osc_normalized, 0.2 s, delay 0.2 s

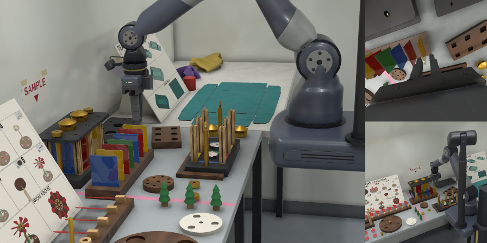R 546 58 132, -1 0 -100, 0 -100 0, 20. Base. Camera 36 1616 620, 23 -93 -30, -97 -23 -3

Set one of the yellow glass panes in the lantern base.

[0.003, 0.000, -0.001, 0.000, 0.000, 0.000, 0.63, 0.000, 0.000, 0.000]
